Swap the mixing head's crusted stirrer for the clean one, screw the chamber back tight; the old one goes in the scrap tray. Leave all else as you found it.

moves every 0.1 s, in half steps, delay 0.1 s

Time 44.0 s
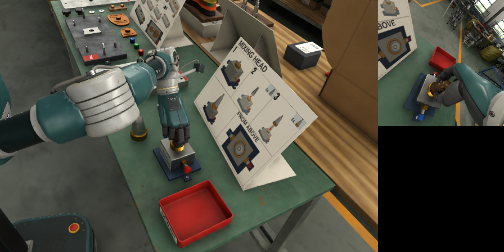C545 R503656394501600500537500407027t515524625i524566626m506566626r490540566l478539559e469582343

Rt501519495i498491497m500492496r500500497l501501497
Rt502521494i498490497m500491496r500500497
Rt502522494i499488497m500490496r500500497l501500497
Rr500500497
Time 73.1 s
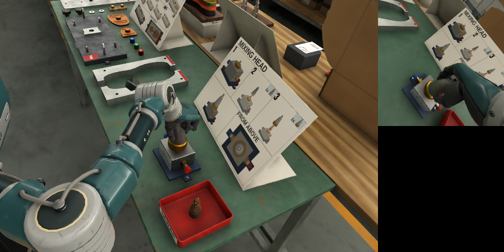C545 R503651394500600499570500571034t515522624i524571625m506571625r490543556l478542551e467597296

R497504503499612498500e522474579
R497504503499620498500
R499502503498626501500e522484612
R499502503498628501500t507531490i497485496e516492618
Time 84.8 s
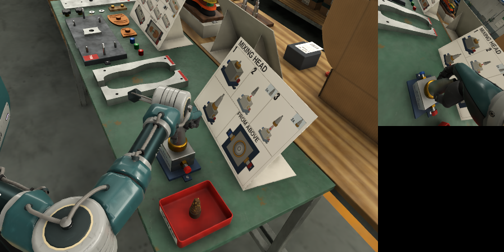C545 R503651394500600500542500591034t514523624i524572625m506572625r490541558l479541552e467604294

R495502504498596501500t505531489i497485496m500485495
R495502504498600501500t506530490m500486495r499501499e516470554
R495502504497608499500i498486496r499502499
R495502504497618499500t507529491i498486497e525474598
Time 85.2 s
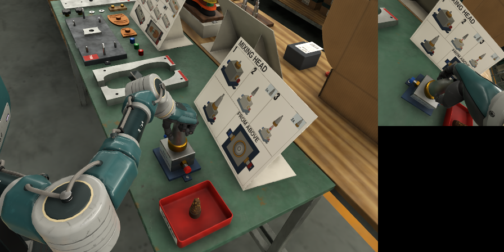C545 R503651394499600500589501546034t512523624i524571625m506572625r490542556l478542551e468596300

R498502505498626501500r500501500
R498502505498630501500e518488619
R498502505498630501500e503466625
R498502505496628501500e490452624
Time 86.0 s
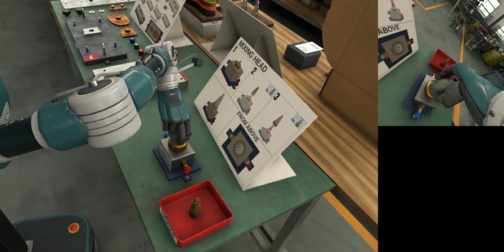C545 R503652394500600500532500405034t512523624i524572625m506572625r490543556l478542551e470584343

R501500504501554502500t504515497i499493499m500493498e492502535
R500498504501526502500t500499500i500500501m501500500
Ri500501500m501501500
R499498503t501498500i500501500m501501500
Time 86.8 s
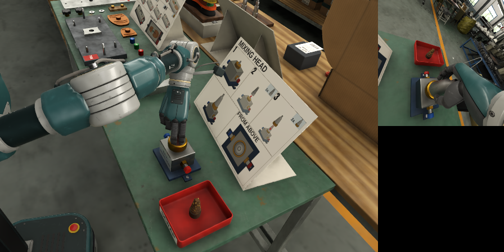C545 R504652394500600500489500401041t512520624i524575626m506576625r490543556l478542551e468583351

Rm500502500r500499504l501497504
R496500501500484500500t502500501m500498500r500498505l501498504
R496500501501462497500r500499504l500500503
R494500502501430497500t501501500r500498503l500500503
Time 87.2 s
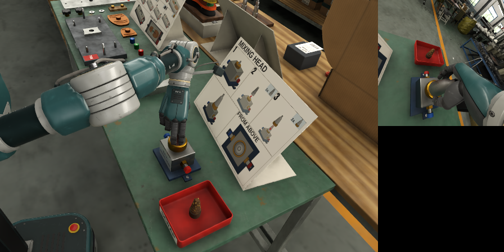C545 R504652394499600500492500400049t514515624i524578626m506580625r490541561l479539556e468583350

R494500500501400497500r500500502e494462451
R494500500500380500500r500500502
R496500500500374500500l500500501e492464419
R496500501500374500500
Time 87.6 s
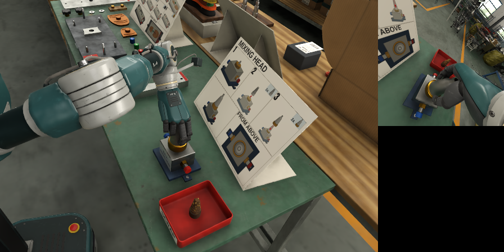C545 R503652395500600500553500415047t515516624i524578626m506578625r490540565l478539559e467576341

R494500502499374498500e494488395
R496500501499374498500
R497500499500372500500e490518380
R499500498502382499500
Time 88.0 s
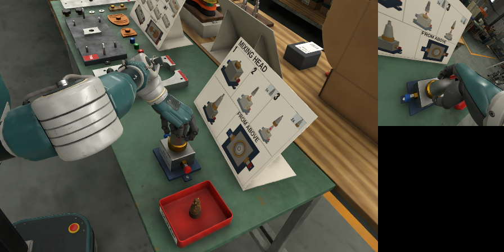C545 R502652395500600500599500487047t515516624i524578626m506578625r490540566l478539559e465573321

R500498500502396499500e486520415
R501500502502406499500
R503498501502414499500e493522453
R502500499503422501500
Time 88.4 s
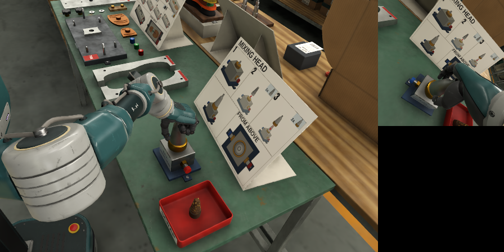C545 R502652395500600499580500560047t515516624i524578626m506578625r490540566l478539559e463577303

R503498501501428502500e513568467
R503500501501426502500e523606472
R502502499500420500500e526624484
R501500497500414500500e526624505
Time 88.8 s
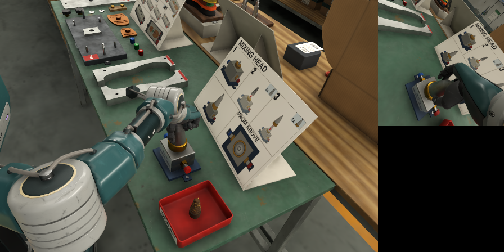C545 R503652395500600500539500592047t515516624i524578626m506578625r490540566l478539559e465590296

R499498498500406500500e529612536
R497500499500392500500
R498500501502390499500t500504500i499495500m500496500
R499498503502408499500t500510500i499494500m500490500
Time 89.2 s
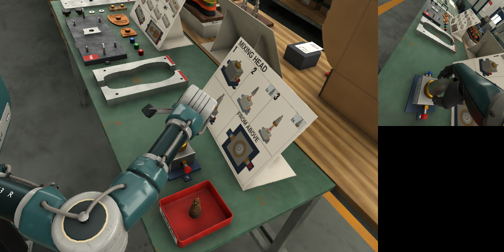C545 R503652394500600500475500597047t515516624i524578626m506578625r490540566l478539559e471611302

R497498503500436500500i500494500m500495500
R496498501497468499500t500504500i500500499m500501500
R497500499497498499500t500511498i499493499m500494498r500500499l501500499
R498500501497530499500t501527492i498485497m500485495r500500497l501500497
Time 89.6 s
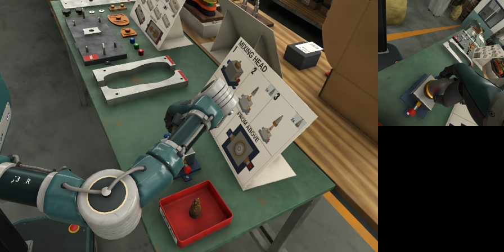C545 R503652394500600501433499575038t516521625i524574626m506574626r490540566l478539559e474613314

R498500501498558501500t504540483i498477493m499477491e488492447
R499500503500590500500t504540483r500500497l501500497
R499500503500608500500t505541482i497477493m499477491r500500497l501500498e473470420
R497500503500606500500l500500498
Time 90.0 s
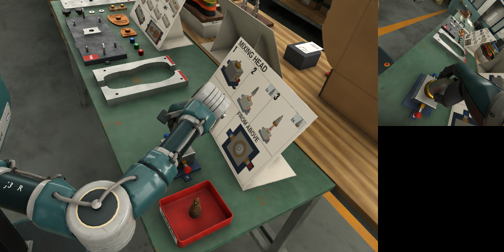C545 R503652394500600500464500593034t515523624i524572625m505572625r490540563l479539556e471612305

R498502505500596500500t504540483i497478494r500500497l500500498e478454455
R498502505499590498500t504537485i498479495m500479493l500500498
R497502503499588498500t502531490i499484497m501484495r500501497l500501498
R497502503500586500500t502529491i499486497m501486496r500501497l500501498e495456504
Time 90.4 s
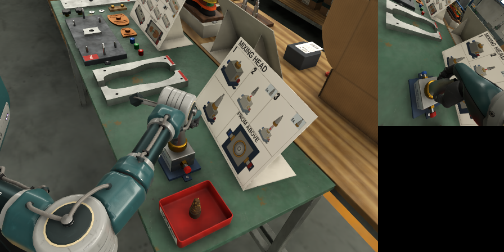C545 R503652394500600500532500595034t515522624i524571625m505571625r490540560l479540554e467603295

R495502504500588500500m500486495l500501498
R495504504500594500500t503527492i498488497r500501498e509462539
R495502504500602500500t504525493i498489497m500487496l500501499
R495502504498612501500r499501499
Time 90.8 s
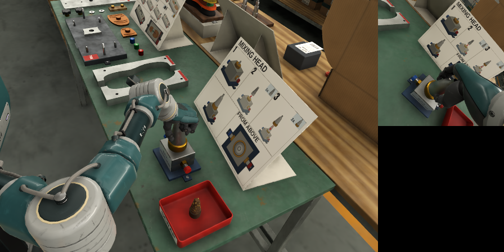C545 R503652394500600501581500559034t513522624i524571626m506572625r490541557l478541551e467595298

R495502504498620501500t506526492r499502499e525478604
R495502504498626501500t506529491i498487497m499485495
R497502503498628501500t507531490i498486496m499484494e517492622
R497502503496630501500t507533489i498485496m499483494e502470626
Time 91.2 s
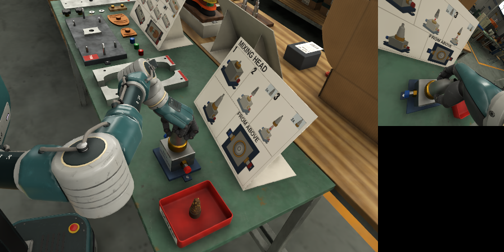C545 R503652394500600502598500483035t513522624i524571625m506572626r490543556l478542551e471590316

R497502503497630503500e491464621
R498502505497628503500t507535488i498484496e484470613
R500500504499626503500e484488598
R500500504498608501500e485496579
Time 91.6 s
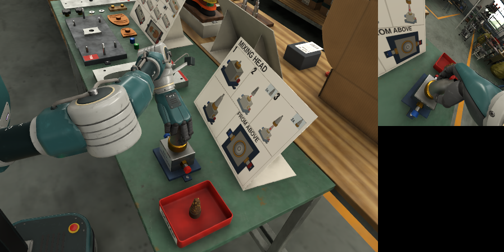C545 R503652394500600501548501412034t514522624i524571625m506572625r490543556l478542551e471584339

R500500504501582502500t505529491i498486497m500485495e489500554
R500498504501546502500t502512498i499494499m500494499
Rt500499500i500500499m500499500
R498498505500504500500t501498500i500501500m500500499
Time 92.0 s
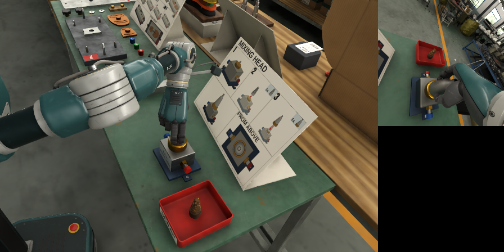C545 R503652394500600500491500400035t513522624i524572626m506573626r490543556l478542551e468584350

Rt501498500i500501500m500501499
Rt501498500i500502500m500501500
Rt500495500i500504500m500503500
R494498502501500502500t501495500i500506500m500505500r500499502l500499501
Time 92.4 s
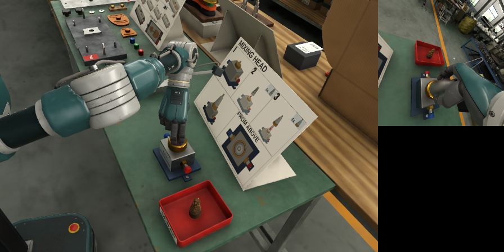C545 R504652394501600500489500401040t514520624i524574626m506576626r490543556l478542551e468584350

Ri500504500m501504499r500498506l501498505
R496500501501492502500t501499500i500501500m501501500r500499504l500499504
R498500501501470502500m500498500r500498506l501498504
R496500501500440500500m500498500r500499505l501498503
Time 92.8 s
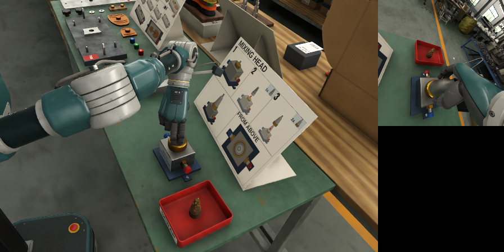C545 R503652395500600500491500400049t515515624i524579626m506580625r490541560l478540555e468584350

R496500500500408500500r500499505l501499503e495466459
R494500500502384499500r500500502
R496498500501376497500r500500501e493462421
R494498502501374497500l500500501
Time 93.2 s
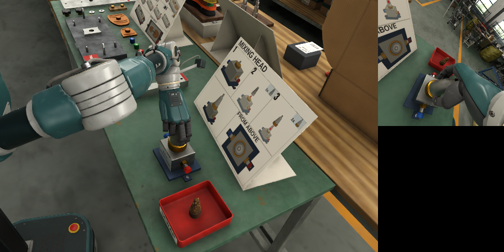C545 R503652395499600501547501412048t515515624i524578626m506578625r490540565l479538558e467578342

R496500501499374498500e494486397
R496500500500372500500
R497500499502374499500l500501501e490514380
R498500501502378499500
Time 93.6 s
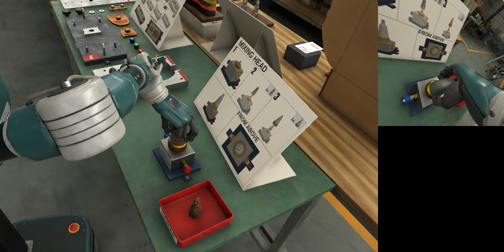C545 R502652395499600500600501493048t515515624i524578626m506578625r490540566l478538559e466575316

R498500501502392499500e487524411
R501500502502404499500e487518432
R503500501503412501500
R502500499503420501500
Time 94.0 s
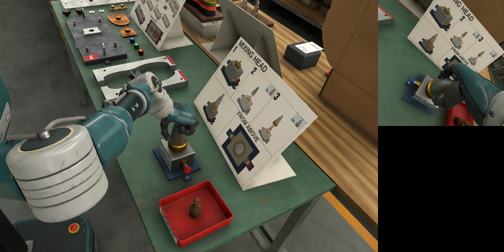C545 R502652395500600500583501556048t515515624i524578626m506578625r490540566l478539560e463578303

R502500499503424501500e509564462
R502498499503424501500e519594471
R502500499500420500500e527622485
R501500497500414500500e525624503
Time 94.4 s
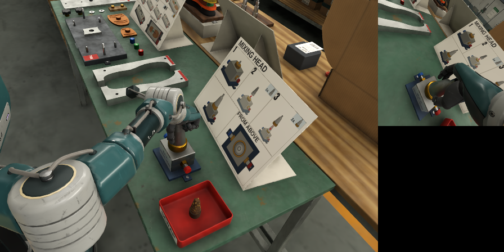C545 R503652395499600500541500591048t515515624i524578626m506578625r490540566l478539560e465590296

R499500498502408499500e528618534
R498500501502394499500
R498500501502390499500t500503500i500496500m500497500
R499498503502404499500t500509500i500491500m500491500
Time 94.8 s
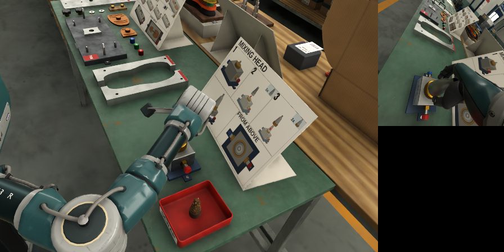C545 R503652394499600500479500598048t515515624i524578626m506578625r490540566l478539560e470612301

R497498503500430500500t500512500i500488500m500488500
R498498501499462498500t500505499i499498499m500499499l501500499
R497500499497492499500t501518496i498492498m500494497r500500498l501500498
R497500499497530499500t503534488i498485495m499487494r500500497l501500497
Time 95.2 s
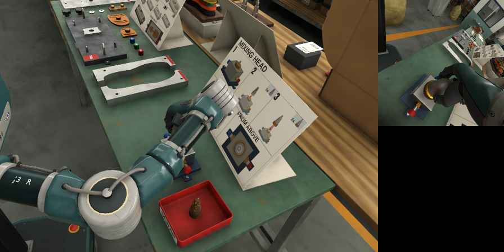C545 R503652394499600501434499575037t515520625i524572626m506572626r490540566l478539560e474614314

R498500501498562501500t504539484i498479494m499482493r500500497e487492445
R496500501498588501500r500500497l501500497
R497500503498604501500t506540483i497476493m500479492r500500497e474470422
R495500504500604500500l500500498
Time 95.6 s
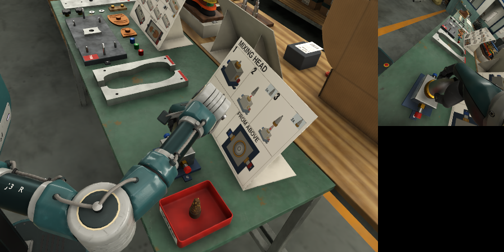C545 R503652394499600500464500593034t513524624i524573625m506572624r490540562l479539556e472613305

R495500504499596498500t507539483r500500497l500500498
R495500504499590498500e485458473
R496502506500588500500t509540483r500501497l500501498
R496502506500588500500e495450504
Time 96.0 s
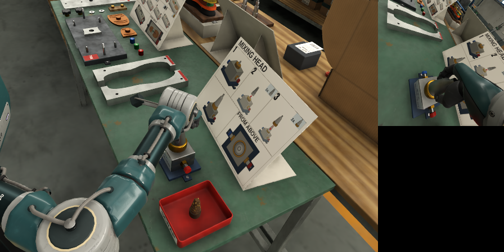C545 R503652394499600500531500595033t512523624i524572625m507572624r490540559l479539554e467605294

R493502505498588501500
R493502505498592501500i497478494m499480493r500501499l500501499
R493502505498600501500e517472556
R494502507498610501500e522470579
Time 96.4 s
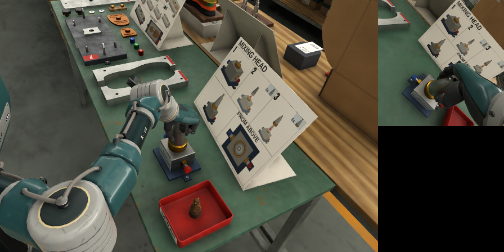C545 R503652394499600501580500560033t512523624i524571625m506571624r490541557l478541552e467597297

R494502507496620501500t509540483i497478493r499501499l500501499e524472602
R496502506496626501500t510539484i497479493m499481493e523482615
R496502506496628501500
R496502506496616501500t509538485i498480494m500482494r500501500e505480614
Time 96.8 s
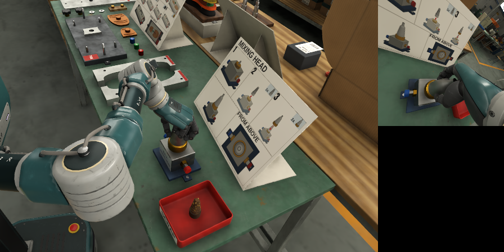C545 R503652394499600501599501483033t513523624i524571625m506571625r490542556l478542551e472591315

R498502507496598501500e493462597
R498500507498576501500t508539484i498478494m500482493
R500500504499558503500e496492551
R500500504501548502500e492488542
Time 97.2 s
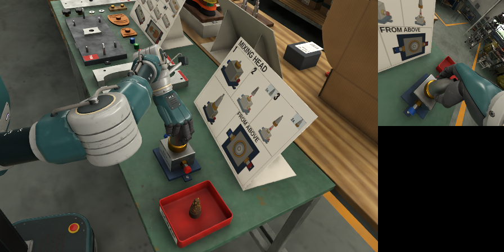C545 R503652394500600500565500424034t513523624i524572625m506572625r490543556l478542551e472587334

R500500504500546500500t511538485i497480494m500482493
R498500505500546500500e493494537
R499500503501546502500e491488538
R499500503501546502500t513537486
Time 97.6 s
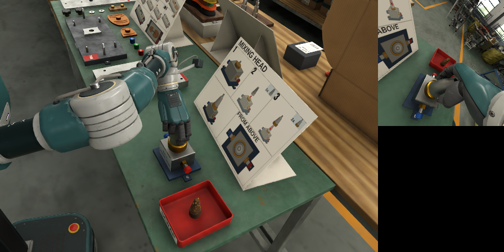C545 R503652394500600500537500407033t510523624i524571625m506572625r490543556l478542551e470585341

R497500503501548502500e494500534
R498500505501548502500t516536486i497481494e494502534
R498498505501548502500
R495498504501538502500t520534487i497483495
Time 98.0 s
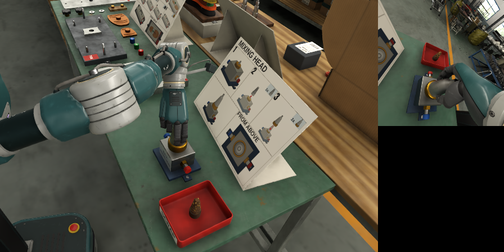C545 R504653394500600500507500400033t506524623i524570625m506573625r490543556l478542551e469583348

Rt522534487
Rt523534487i496482495m499482494
R497500503501504502500t516536486i496481495m500480493
Rt515538484i496479494m500478492
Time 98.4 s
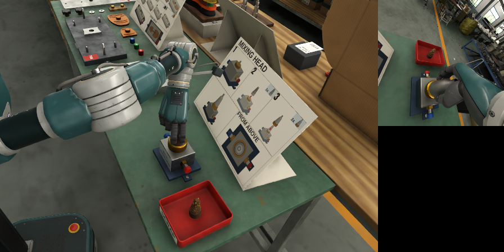C545 R504652394500600500491500400033t513524624i525571625m505573625r490543556l478542551e469585349

Rm500478491
Rt511529490i496484495m500483494
Rt504510498i498495499m500494499
R497500503t500499500i500501500m500501500
Rt500499500i500501500
Rt501498500i500502500m500501500
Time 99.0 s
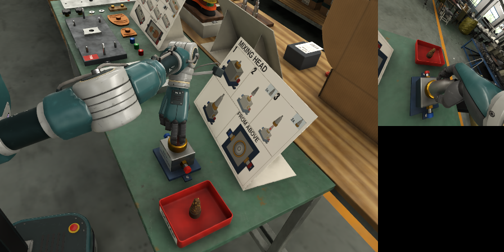C545 R504652394499600500491500400035t513523624i526572626m506575626r490543556l478542551e469585350

R496498501t501498500i499502500m500502500
Rt501493500i499505500m500505500r500499501l500499501
Ri498506499m500506499r500499504l500500503
Rm500503499l500499504
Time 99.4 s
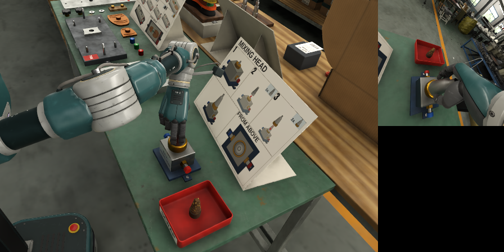C545 R503652395499600500490500401042t514520624i526576626m506578626r490542556l478542551e469585350

Ri499500500m500499500r500499507l501498506
Rt501500500m500497500r500499505
Rr500499505l500500502
R498500501r500500502l500500502
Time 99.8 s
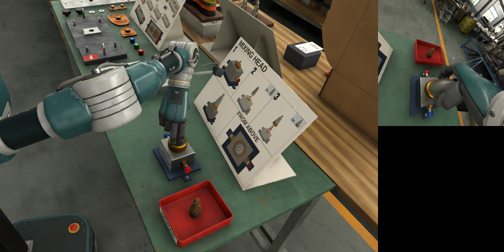C545 R503652395499600501490500401049t514515624i524579625m506580625r490541563l478540557e469585350

hold
Rr500500501l501499502
hold
hold
R498500501499466498500
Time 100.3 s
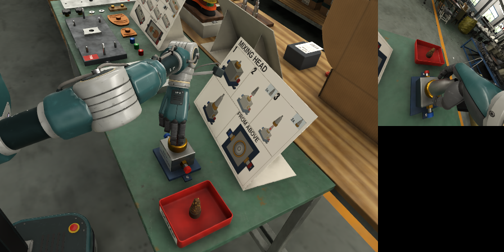C545 R504652395499600501490500401048t515515624i524578625m506579625r490540566l479539560e469585350

R497502499499432496500t500503500i500497500m500497500e495470476
R496500500499412496500t500508500i500491500m500492500
R496500500499416498500t500511500i500488500m500488500
R498500501500444500500t500503500i499498500m500498500
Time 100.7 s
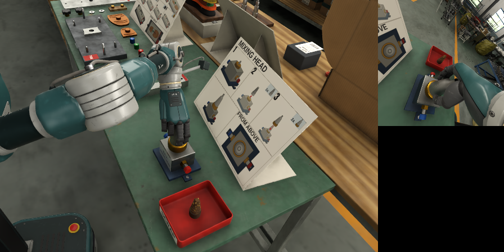C545 R503653394501600500534500406038t515520624i524573626m506574625r490540566l479539560e468580345

Rt501517496i498492498m500493497r500500498l500500498
Rt502533489i498485495m500487494r500500497
R499500503500504500500t503541484i498481494m500482493r500500497l501500497
R498500501500518500500m500482493r500500497
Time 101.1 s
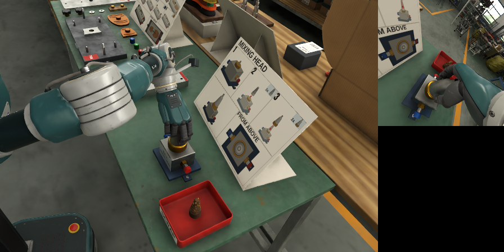C545 R503653394500600500549500413034t515522624i524571625m505572625r490540564l479539558e468579341

R500500500500534500500t504541483i497478493m500479492r500500497l501501497
R498500501500544500500m500478492r500500497e500512528
R498500501500546500500t508541483i497479494r500500497l500500498
R496500500500546500500t512541483i497481494r500500497l500500498
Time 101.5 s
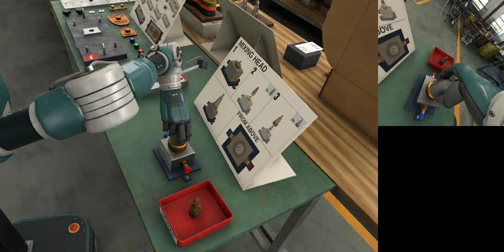C545 R504653395500600500529500404033t508523623i525569625m507573625r490540561l479540555e468580344

R494500500500546500500
R494500500500546500500t517539485i496484495m498478492r500501497l500501498
R494500500501546502500t520536487i496485495m498479492l500501498
R494500502501532502500t522534488i496486496m498481493
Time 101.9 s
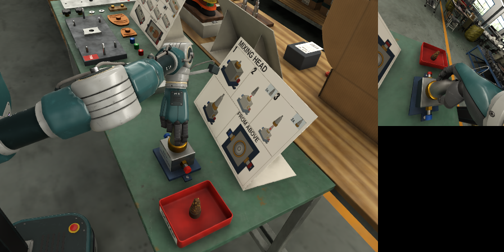C545 R504653394501600500499500400032t503524623i525568625m507573625r490541557l479541552e469583348

Rt524532489i496487496m498482493r500501499l500501499
Rt519531490i496488497m498482494
Rt516533488i497486496m499480493r499502499
Rt515537485i497484495m499478492
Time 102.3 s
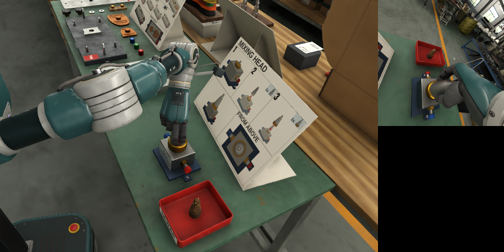C545 R504652394500600500490500400033t512523624i525568625m506574625r490542556l478542551e469585349

Rt508520495i498492498m499489497r500501500
R494500502t499500500i499500500m499500500r501499500
Rt499499500i499501500m500501500
Rt500498500i499501500m500502500r500499500
Rt500498500i499501500m500502500
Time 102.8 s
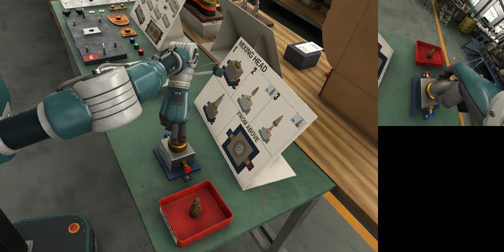C545 R504652394500600500490500401037t512521624i525570625m506575626r491542556l478542551e469585349

Rt500498500i500502500m500502500
Rt501493500i499506500m500505500r500498502l500499503
Rt502495500i499507500m500503500r500499506
Rt503497501i498505500m500501500r500500505l501498506
